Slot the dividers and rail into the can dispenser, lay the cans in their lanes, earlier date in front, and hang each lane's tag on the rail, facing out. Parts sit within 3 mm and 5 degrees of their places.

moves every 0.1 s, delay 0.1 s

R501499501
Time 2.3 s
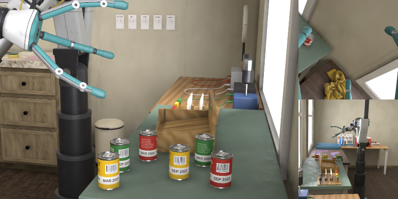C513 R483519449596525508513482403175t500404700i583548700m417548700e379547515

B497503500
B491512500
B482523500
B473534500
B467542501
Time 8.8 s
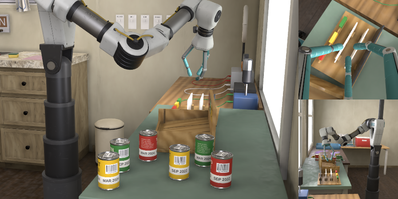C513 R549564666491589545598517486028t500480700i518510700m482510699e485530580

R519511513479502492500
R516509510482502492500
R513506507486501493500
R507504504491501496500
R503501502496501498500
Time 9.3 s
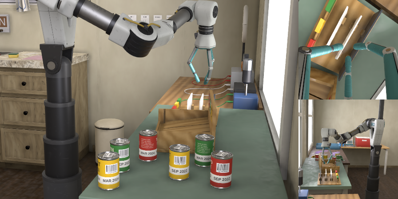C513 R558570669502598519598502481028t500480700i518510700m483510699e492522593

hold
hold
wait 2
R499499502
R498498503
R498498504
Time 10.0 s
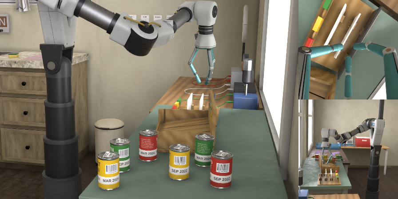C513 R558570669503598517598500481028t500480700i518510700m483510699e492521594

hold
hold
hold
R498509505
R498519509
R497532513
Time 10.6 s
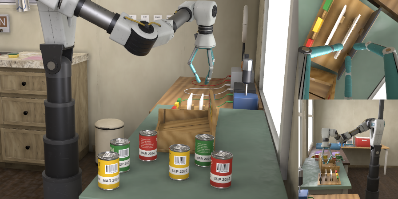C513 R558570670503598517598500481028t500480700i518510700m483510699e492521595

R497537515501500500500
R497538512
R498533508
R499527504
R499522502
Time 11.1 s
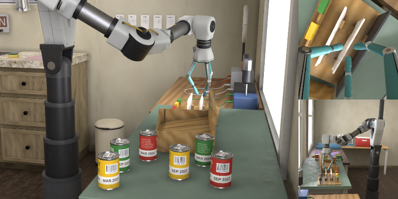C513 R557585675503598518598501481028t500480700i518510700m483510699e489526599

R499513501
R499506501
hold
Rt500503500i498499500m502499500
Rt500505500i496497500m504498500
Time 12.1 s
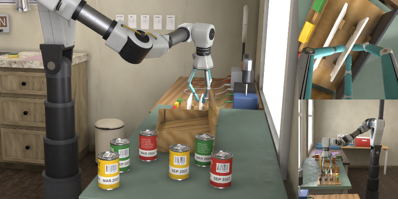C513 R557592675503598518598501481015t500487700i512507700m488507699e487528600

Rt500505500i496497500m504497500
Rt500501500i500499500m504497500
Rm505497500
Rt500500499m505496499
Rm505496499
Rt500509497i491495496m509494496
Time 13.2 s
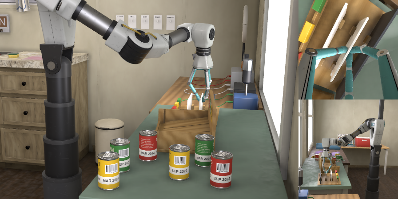C513 R557592675503598518598501481000t500493698i504505698m497504699e487528600

hold
hold
R499488501
R498477500
R497467496499503500500
R494463490499506501500e505492487
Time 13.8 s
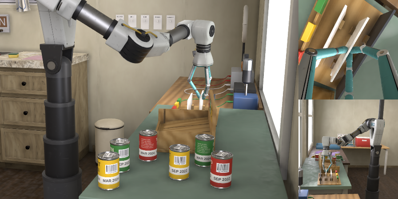C513 R557587675503598518598501481000t500493698i504505698m497505699e488528600

R488464477498512501500e500499476
R482468463498517501500e495506466
R478473453498521502500e490511460
R477475449498522501500e492503450
R476478448498522501500e495490441
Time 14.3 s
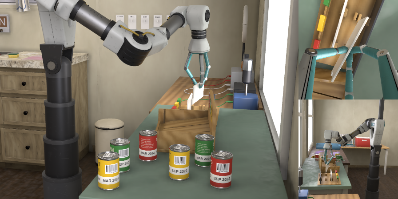C513 R551573661506599515591501459000t500493698i504505698m497505699e487529588

R476480448498522501500e497478434
R475481448499522502500e496470432
R475481448499522502500e493466434
R475482448499522501500e488466437
R475482448499522501500e483470443
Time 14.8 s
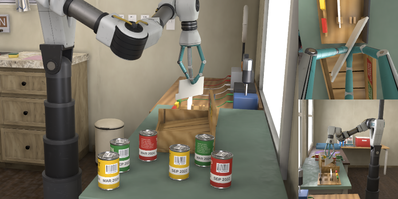C513 R541565637510599510572500431000t500493698i504505698m497505699e485520560

R476484449499522501500e477481449
R476485448499522501500e472490454
R477488447499522500500
R478491446499522500500
R480495445500522499500
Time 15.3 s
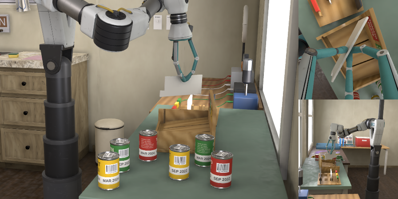C513 R532559612513599506545500411000t500493698i504505698m497505699e475512537

R481501444500522499500
R485511446500522499500
R490521449500522499500
R498534458500522499500e465506480
R504542468499521498500
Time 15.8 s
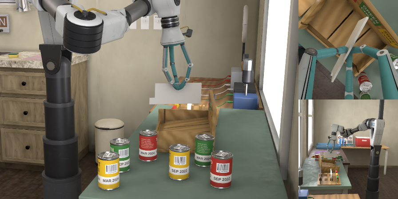C513 R526563588516599502513500401000t500493698i504505698m497505699e457513521

R508541481499518498500e482518499
R508534492500513498500e489519505
R505520498500508499500
hold
hold
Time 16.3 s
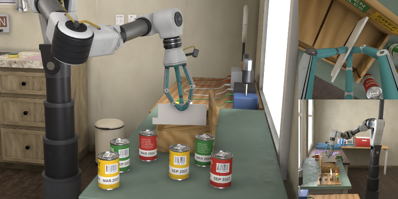C513 R529578580517598498490500400000t500493698i504505698m497505699e450519520

hold
hold
hold
R500498501
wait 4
R501500501
R503501501500501500500
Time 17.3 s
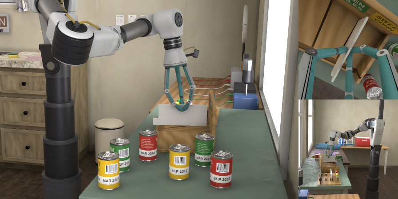C513 R529578580517598498490500400000t500493698i504505698m497505699e450519520

R504503501
R505503501
R504503501499501500500
R504503502
R503504502
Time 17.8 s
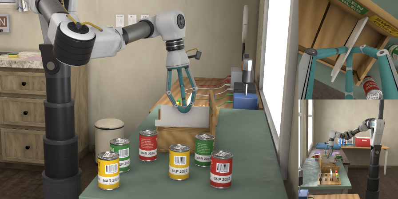C513 R531580580517598498489500401000t500493698i504505698m497505699e451520522

R502505501
R500505501
R500505501
R499505502
R499506502
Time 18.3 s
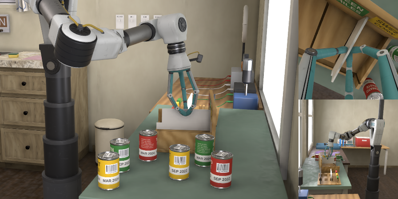C513 R532582580517598497489499401000t500493698i504505698m497505699e452521523

R499506501
R499506501
R499506501
R499506501
R500505501
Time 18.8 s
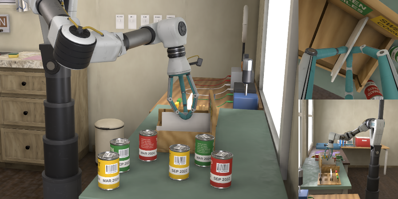C513 R532586580517598497489499401000t500493698i504505698m497505699e451523523

R500505501
R499505502
R499506502
R499506501
R499506501
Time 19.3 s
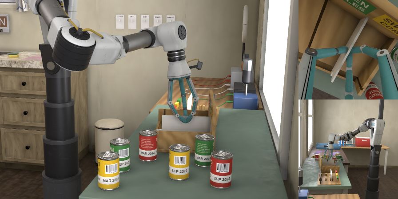C513 R532589580517598497489499401000t500493698i504505698m497505699e450524523

R499504501
hold
hold
hold
Rt500521491i475484487m525483486
Rt500505498i494496497m506496497
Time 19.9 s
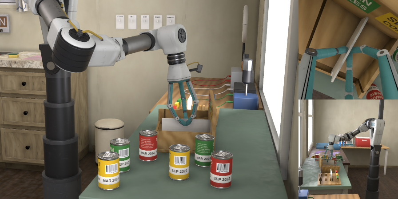C513 R532591580517598497489499401000t500493698i504505698m497505699e450525524

Rt500499500i501500500m499500500
Rt500499500i501501500m499501500
Rt500499500i501501500m499501500
Rt500499500i502501500m498501500
Rt500493500i506502500m492503500
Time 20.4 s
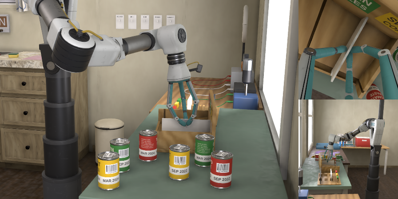C513 R532591580517598497489499401006t500490699i507507698m495507699e450525524

Rt500489500i509503501m489504500
Rt500491501i508503501m490503500
Rt500496501i506502501
hold
hold
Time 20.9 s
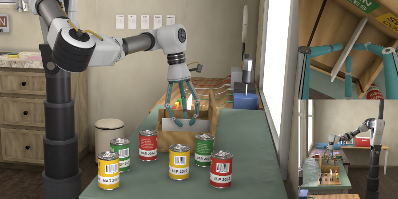C513 R532591580517598497489499401028t500479700i516510699m483510699e450525524

R499498501
R499498500
R499497499
R499495500
R499491500
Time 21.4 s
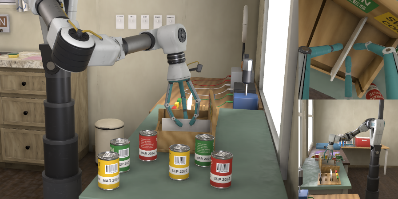C513 R532590580517598497489499401028t500479700i517510699m483510699e450524524

R499482501
R500475506500497500500
R502473520501490501500e513490501
R505476535502483501500e521492508
R507482546502479502500
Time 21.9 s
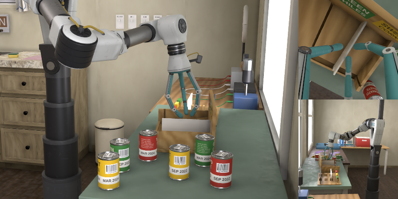C513 R533582583517599499495500400028t500479700i517510699m483510699e452522523

R507487552502477501500
R507491553502477501500
R507493553503477500500
R507494553503477499500
R507495553503477499500e523499522
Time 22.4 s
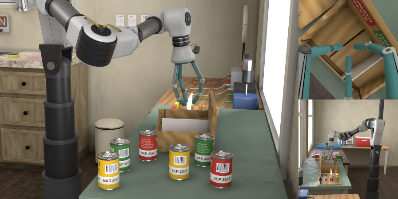C513 R536577606514599508530503405028t500479700i517510699m483510699e464522533

R507496553503477499500e523498523
R508495554504477498500e523498524
R507497554504477498500
R507496554504477497500
R507497553504477497500
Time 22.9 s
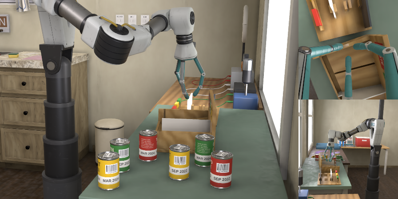C513 R539576630512598518561507421028t500479700i517510699m483510699e475522544

R507498553504477496500
R507499553504478496500
R507500553504478495500
R507500554504478495500e516496530
R507501553504478494500
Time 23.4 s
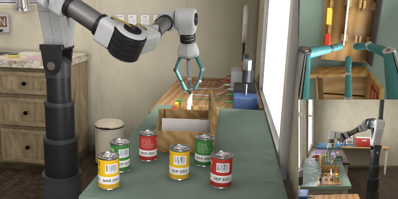C513 R542576654509596527585507447028t500479700i517510699m483510699e483522559

R507503553504478494500
R506508549504479494500
R505510540504482495500
R503512527503487496500
R501508514502493497500
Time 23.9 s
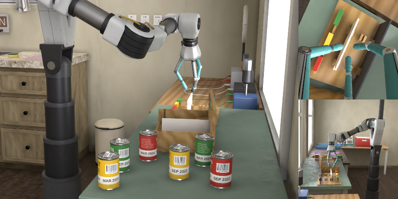C513 R545579675507593535597502477028t500479700i517510699m483510699e489521573

R500503506
hold
hold
R499511501
R498523501500499500500
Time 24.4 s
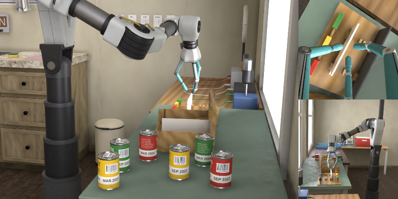C513 R545580677507593537598500480028t500479700i517510699m483510699e489522575

R498531501
R499528501
R499518502
R499508501
R499501501
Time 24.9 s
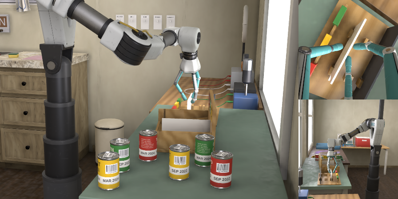C513 R545591678507593537598500481028t500479700i517510699m483510699e486527576

Rt500503500i498499500m502498500
Rt500505500i496498500m504497500
Rt500505500
Rt500505500i496498500m504498500
Rt500505500i496497500m504498500
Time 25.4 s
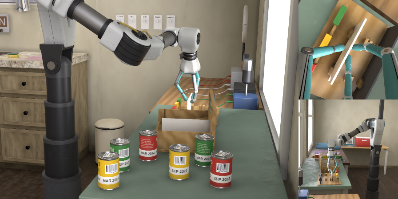C513 R545591678507593537598500481019t500485700i514508699m486508699e486527576

Rt500505500i496497500m504498500
Rt500505500i496497500m504498500
Rt500505500i496498500m504498500
Rt500501500i499500500m504497500
Rm504497500
Rt500508497i492494497m507495497
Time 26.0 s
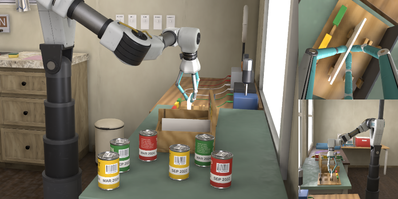C513 R545591677507593537598500481008t500490700i509506700m492505700e486527576

Rt500522491i476486488m522486488
Rt500533485i464478479m535478478
Rt500535483i463476476m537476476
hold
Rt500533484
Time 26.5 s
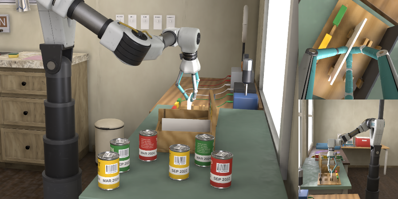C513 R545592677507593537598500481000t500493699i504505698m496505698e486527576

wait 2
R499489501e504493497
R499478501500501500500
R499468498499503501500
R496466494499507501500
R493468484498512502500
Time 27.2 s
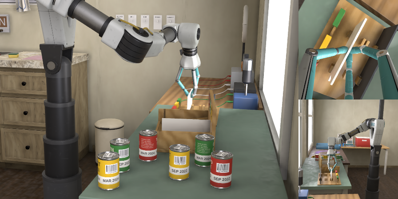C513 R545586677507593537598500480000t500493699i504505698m496505698e488524575

R490473473497517503500
R488478465496520503500
R487481463496521503500
R486484462496522502500e490498471
R486485461497522502500
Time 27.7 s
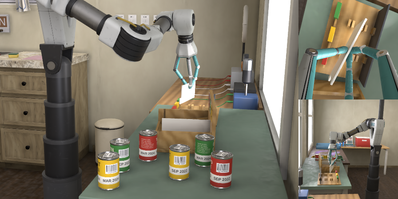C513 R542575665512595530590502457000t500493699i504505698m496505698e486523566

R486487460497522501500
R486488460497522501500
R486489461498522501500
R486489461498522500500
R486490461498522500500
